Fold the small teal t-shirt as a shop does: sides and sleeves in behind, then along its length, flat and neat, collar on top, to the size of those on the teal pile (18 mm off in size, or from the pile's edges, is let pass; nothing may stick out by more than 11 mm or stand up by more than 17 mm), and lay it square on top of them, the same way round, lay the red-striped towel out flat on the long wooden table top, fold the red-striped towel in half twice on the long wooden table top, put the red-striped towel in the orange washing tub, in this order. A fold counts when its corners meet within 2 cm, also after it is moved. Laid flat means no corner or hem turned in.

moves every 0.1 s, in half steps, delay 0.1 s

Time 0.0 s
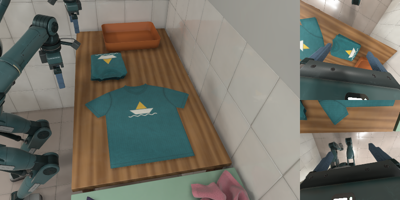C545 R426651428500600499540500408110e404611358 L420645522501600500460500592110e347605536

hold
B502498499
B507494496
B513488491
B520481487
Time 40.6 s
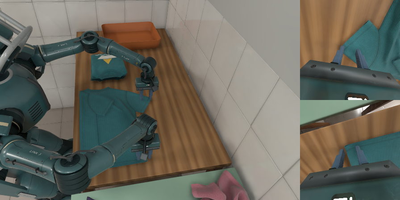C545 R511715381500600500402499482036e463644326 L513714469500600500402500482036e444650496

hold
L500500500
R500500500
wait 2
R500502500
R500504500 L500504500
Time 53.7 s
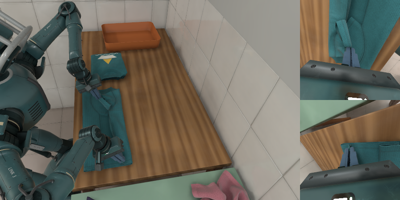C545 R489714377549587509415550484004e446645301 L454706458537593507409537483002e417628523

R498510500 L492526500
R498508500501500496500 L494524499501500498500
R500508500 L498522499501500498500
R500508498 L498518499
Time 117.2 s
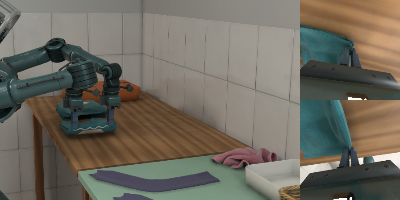C512 R433625721497600508535508407007e453560644 L467623734497600508534508406007e409555772

R496460506490500497500 L498460508492500498500
R494456508490500497500 L496456508490500499500
R495454510490500497500 L499456510490500497500
R495454510490500497500e485466527 L497454510490500495500
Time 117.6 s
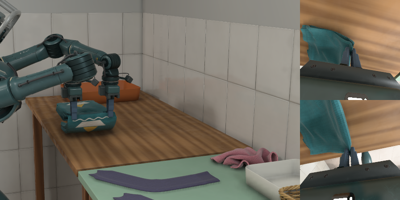C512 R432616722500600501535501406007e451555649 L466614736499600501534501406007e406551777

R495454510492500496500e483466527 L497452510490500497500
R495452510490500497500e483468527 L497450512490500497500
R495452512490500497500 L497450512492500496500
R495450512490500497500 L497452512490500497500
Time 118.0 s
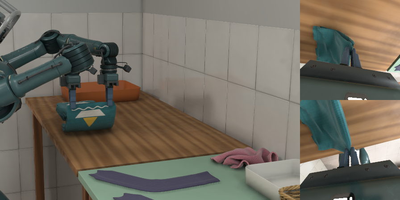C512 R431606725502600494535493407007e448548654 L465604738502600494534493406007e402548782

R495450510490500497500 L499450510490500497500
R496450508490500497500 L499450510490500497500
R496450506490500497500 L498450508490500497500
R496450504490500497500 L498448506490500497500
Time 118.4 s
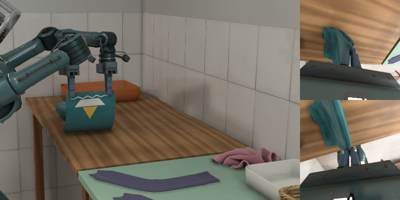C512 R430595727505599486535485407007e444542660 L465594740504599486534486407007e398545786

R498450504490500497500e477470519 L500448504492498496500
R498450502492500496500e471462513 L500450504492498496500
R498452502492500496500e465456512 L500452504492500496500
R498454502494500498500e462456510 L500452502492500496500
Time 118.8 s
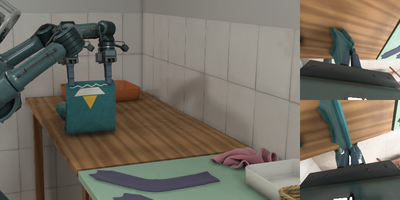C512 R430584727508598480534479408007e439536664 L465583741507598480534479408007e396542787

R498454502494500498500e460456510 L498454502494500496500
R498454502494500498500e460460510 L500456502494500496500
R498456502492500496500e459464512 L500456502494500498500
R500460502e459468512 L500460502494500498500
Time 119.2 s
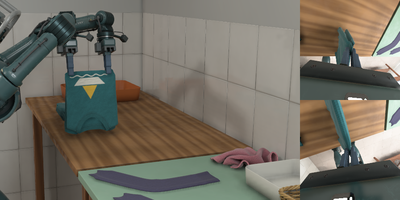C512 R429574728509597475534474410007e431527666 L464573742509596475533474409007e394539788

R498462500494500498500e460470510 L500462502494500498500
R498464500494500498500e461472512 L500464500494500498500
R498466500494500498500e463476512 L502464500494500496500
R500468500496500498500e473484511 L502468500
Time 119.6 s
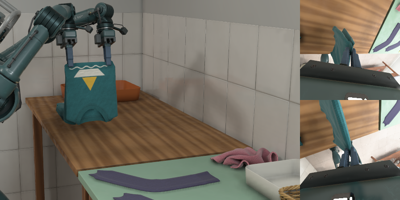C512 R429566728511595471533469411007e423520669 L464565742510595471533469411007e394537786

R500470500496500498500e483492511 L500472500496500498500
R500474500496500498500e483492511 L500474500496500498500
R498478500496500498500e482492509 L500478502496500498500
Re488494507 L500486500
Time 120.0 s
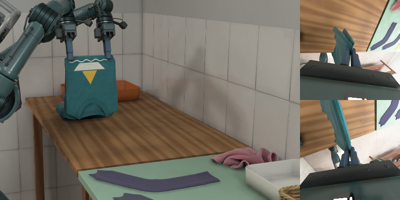C512 R429560728512594468533466412007e418518671 L464559742511594468532466412007e393536785

R500496500
hold
R500500500
hold
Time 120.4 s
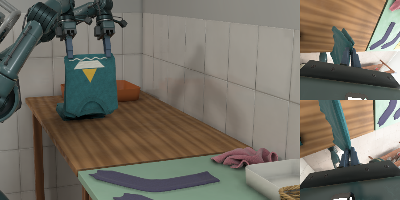C512 R429559728512594468533466412007e416517672 L464558742511594468532466412007e393536785

hold
hold
hold
hold
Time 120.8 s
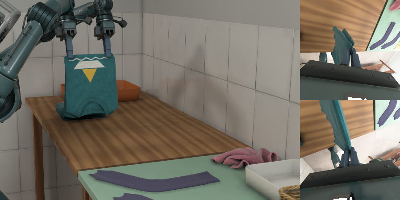C512 R429559728512594468533465412007e416517672 L464558742511594468532466412007e393536785

hold
hold
hold
B500501500
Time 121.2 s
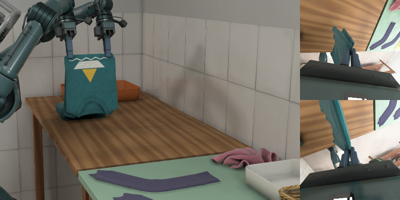C512 R429559728512594468533466412007e416517672 L464558742511594468532466412007e393536785

B501504500
B502509500
B504515499
B506520499
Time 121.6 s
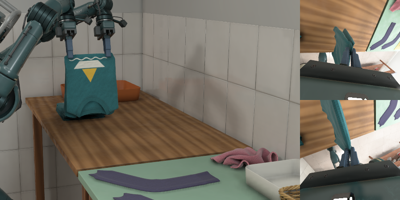C512 R429559731512594468533466412007e416517673 L464558744511594468532466412007e393536786

B507525499
B508530499
L500498502 B509533499
B510535499
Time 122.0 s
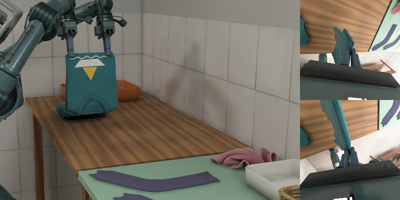C512 R428559742512594468532466412007e415517683 L463558755511594468532466412007e392536797

B510536499
B510537499
B510536499
B509534499
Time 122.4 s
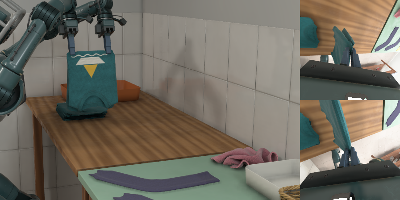C512 R427559758512594468532466412007e413517699 L461558771511594468532466412007e391535812

B508530499
B507527499
B507523499
B505518499
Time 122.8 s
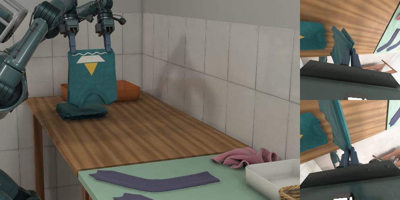C512 R426559771512594468532465412007e412517713 L460558784511594467531466412007e390535826

B503513499
B502506500
hold
hold
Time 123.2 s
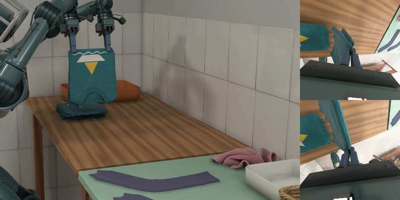C512 R425559775512594467532465412007e412517719 L460558789511594467531466412007e390536832

hold
hold
hold
hold
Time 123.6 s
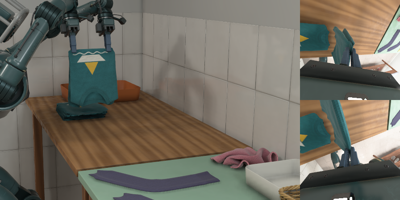C512 R426559775512594468532465412007e412517718 L460558788511594467531466411007e390536831

L500500500
hold
R500500500
hold
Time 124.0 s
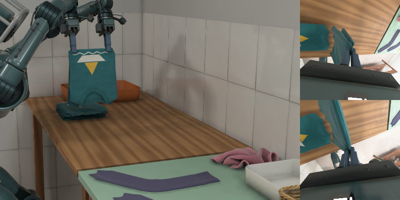C512 R426559775512594468532466412007e412517718 L460558788511594467531466411007e390536832

hold
hold
hold
hold
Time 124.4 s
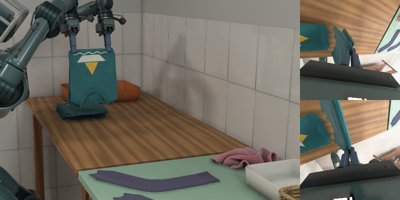C512 R426559775512594468532466412007e412517718 L460558788511594467531466411007e390536832

hold
hold
hold
hold
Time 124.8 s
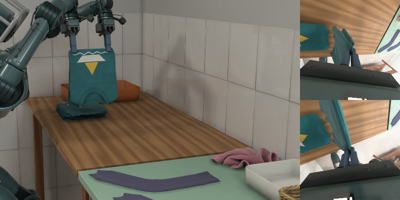C512 R426559775512594468532466412007e412517718 L460558788511594467531466411007e390536832

hold
hold
hold
R500506500 L500506500
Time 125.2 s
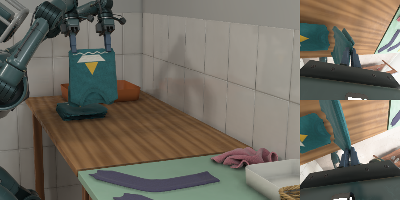C512 R426559775512594468532466412007e412517719 L460558788511594467531466411007e390536832

R498512500 L500512500
R498518502 L500518502
R498518502 L498520502
R498520502 L498520504500498500500
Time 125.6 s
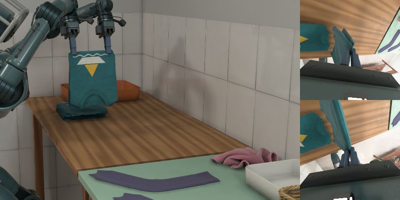C512 R425562775512594468532466412007e412517718 L460561789511594468531466411007e390536833

R498522504 L498522504
R498522506 L496522506
R496524506500498500500 L496524506
R494524508 L494524508
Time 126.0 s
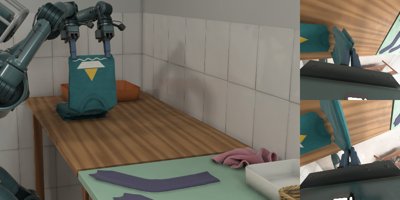C512 R425567776512594468532465412007e414518719 L460565790511594468532466412007e389538836

R494524508 L494526508500498500500
R495526510 L494526508
R495528512e499504512 L495526510
R493528514e497504514 L493526514
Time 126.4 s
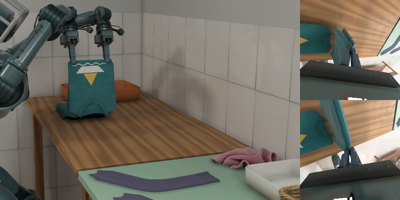C512 R424572778512594468533466412007e415520720 L458571791512594468533466412007e387540841

R491524516e499506516 L491526518
R491518520e497508520 L491518520
R491510524 L491510522
R489506527 L489504527
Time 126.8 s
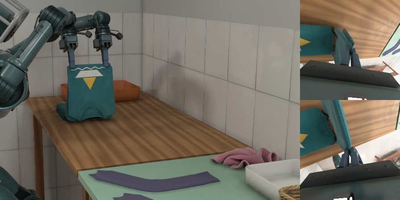C512 R422577782512594468533466412007e414521724 L457575795512594468533466412007e385542845

R487504527 L489504529
R487502527 L489502529
R487502527 L487502527
R489502527 L489502527
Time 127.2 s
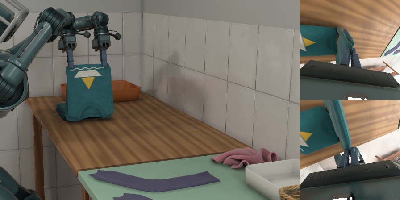C512 R420578788512594468533466412007e413523730 L454576801512594468533466412007e383543849

R489502525 L491502524
R491502522 L491502522
R491502520 L491502520
R493502518 L493502518
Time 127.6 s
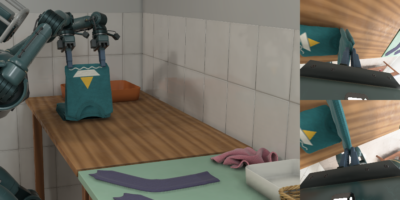C512 R418578793512594468533466412007e411525735 L452577806512594468533466412007e380544853

R493504516 L493502518
R493502514 L493502516
R493502512 L495502512
R496500508 L496500506
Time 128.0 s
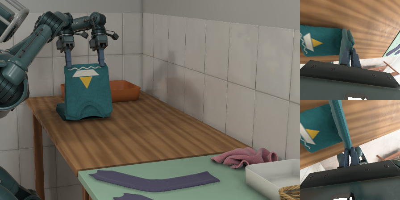C512 R416579796512594468533466412007e409527738 L451577810512594468533466412007e378544855

L500500502
hold
hold
L500500500
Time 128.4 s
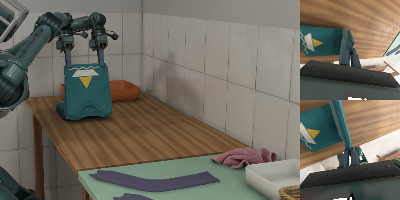C512 R416579797512594468533466412007e409528740 L451577810512594468533466412007e377545856

hold
hold
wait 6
R500500498 L500500498
R502500496 L502500496 B500502500
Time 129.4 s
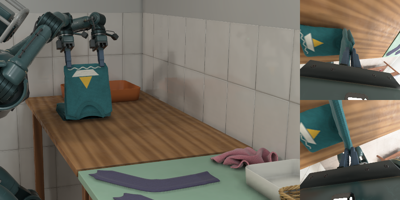C512 R416579797512594468533466412007e409528739 L451577810512594468533466412007e377545856

R502500492 L504500492 B500504500
R503500490e500492490 L503500490 B500505500
R503500488e499490488 L503500488 B500506500
R505500486 L505498486 B500507500
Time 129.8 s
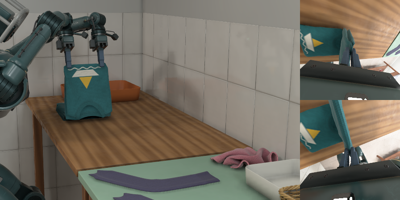C512 R416579797512594468533466412007e409527739 L451577810512594468533466412007e377545856

R505500484 L507498484 B500509501
R507500482 L507500482 B500510501
R507500480 L507500480 B501511500
R509500478 L509500478 B501512500
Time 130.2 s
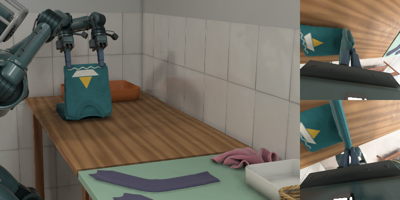C512 R416579797512594468533466412007e409525739 L450577810512594468533466412007e378544858

R509500476 L511500475 B500513500
R509498474 L511500473 B500514501
R509498472 L509500472 B500514501
R511500471 L511500471e511490479 B501515501
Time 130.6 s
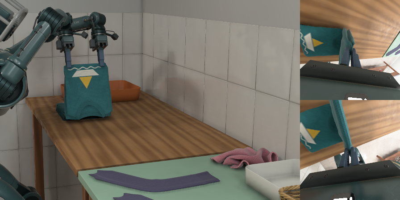C512 R416579797512594468533466412007e409523739 L451577810512594468533466412007e379543860

R510500469 L510500469 B501516500
R510500467e506488470 L510498467 B500517500
R510500467e506488468 L512500467 B500517500
R510498467e508490468 L512500465500502498500 B500517501
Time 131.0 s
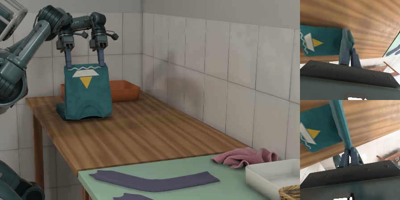C512 R416579797512594468533466412007e410521739 L451577810512594468533466412007e379542862

R512500467500502502500e508492468 L512500465 B501517501
R512500467e508494468 L512500467 B501517501
R510500465 L512500467 B500517500
R512500465 L512500467 B500517500
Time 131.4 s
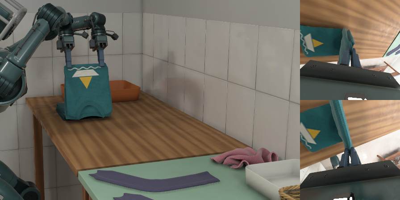C512 R416579797511594468533466412007e409519740 L451577810512594468532466412007e380541864

R510500467 L510498467 B500517500
R510500469 L512500467 B501517501
R510500469 L512500469 B501516501
R510498469 L510500469 B500516501
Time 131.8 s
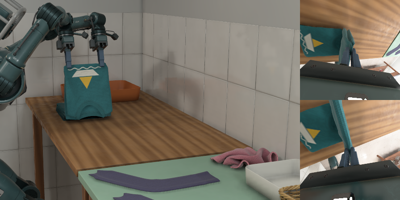C512 R416579797512594468533466412007e409519739 L451577810512594468533466412007e381541865

R510498469 L511500471 B500515500
R509500472 L509500472 B500515500
R509500474e499494476 L511500473 B501514501
R509500476 L509500476 B500513501
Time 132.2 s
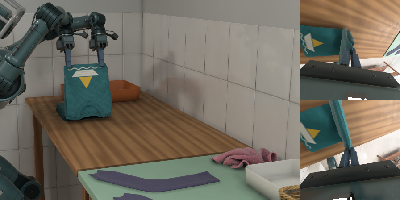C512 R416579797511594468533466412007e408519739 L451577810512594468533466412007e382541866

R507498480 L507498480 B500511500
R507500480 L507500480 B500510500
R507500482 L507500482 B501509500
R505500484 L507500484 B500508500
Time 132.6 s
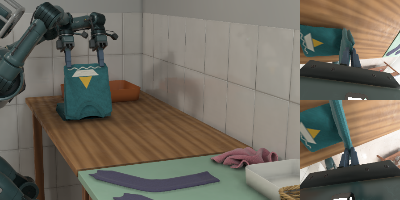C512 R416579797512594468533466412007e407518740 L451577810512594468533466412007e382541867

R503500486 L505500486 B500507500
R503500488 L503498488 B500506501
R504500492 L504498492 B500505501
R502500494 B500503500
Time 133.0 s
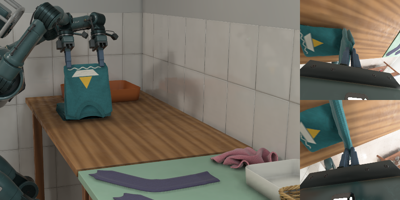C512 R416579797512594468533466412007e406519740 L451577810512594468533466412007e382542867

L502500496 B500502500
hold
hold
hold
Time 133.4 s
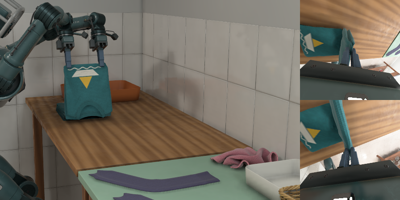C512 R416579797512594468533466412007e406519740 L451577810512594468533466412007e382542867

hold
L500500500
hold
hold
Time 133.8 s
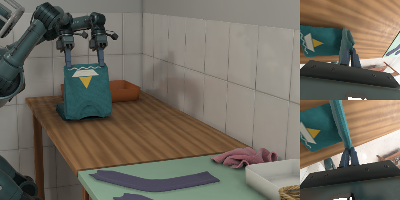C512 R416579797512594468533466412007e406519740 L451577810512594468533466412007e382542867

hold
hold
R496502508 L496502508
R493504516 L493504516
R491506524 L491506524
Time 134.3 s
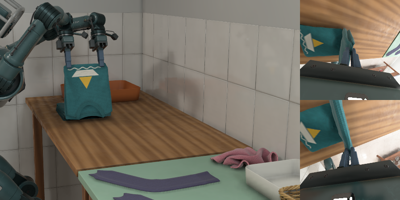C512 R416579798512594468533466412007e406519740 L450577810512594468533466412007e382542868

R489508525 L489506527
R489510527 L489510527
R489510529500502500500 L489512529500502500500
R488512531 L488514531
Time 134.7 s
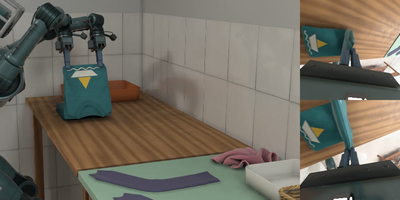C512 R414580803512594468533466412007e406519746 L448579816512594468533466412007e379542873

R486516531e494500532 L488516531
R486520533 L486520531
R488524533 L486524533
R486526533 L486526535
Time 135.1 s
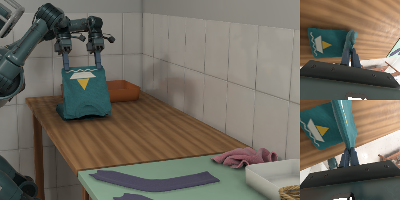C512 R411584809511594468532466412007e406520753 L446582822512594468532466412007e377543880

R486528533 L486528533500502500500
R486530533500502500500 L486528531
R488532533 L488532531
R488534531e494510536 L488534531
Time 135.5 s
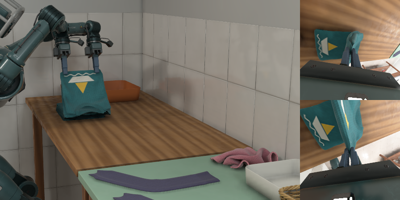C512 R408590816511594468532466412007e406522761 L443588829512594468531466411007e374546888

R487534529 L488534531
R487534529 L487534529
R489536527 L487534527500502500500
R489536525 L489536527
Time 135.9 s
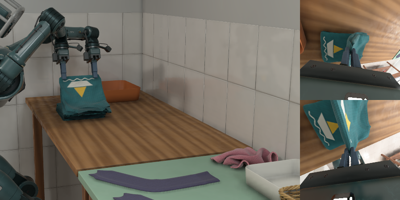C512 R405597823511594468532466411007e405525768 L440595836512594468531466412007e370549894

R489534525500502500500 L489534525
R491534522 L491534520
R493532518 L491534518
R493532516 L493532516
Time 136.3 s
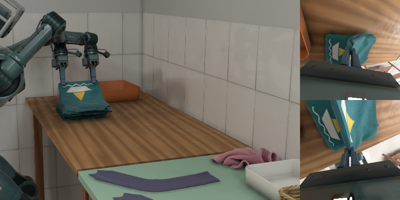C512 R403604828511594467531465411007e405529775 L438603841512594468531466411007e368552898

R493530516e493510520 L493528516
R495528514 L495526514
R495524512 L495526512
R497522510 L495524510
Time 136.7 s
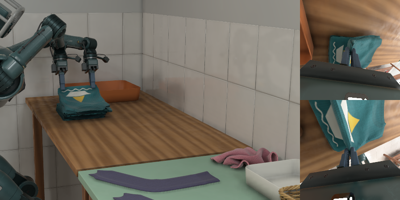C512 R402611831511594467531466411007e404532779 L437609844512594468531466411007e366555901

R497518510 L497518510
R498512506 L498510506
hold
hold
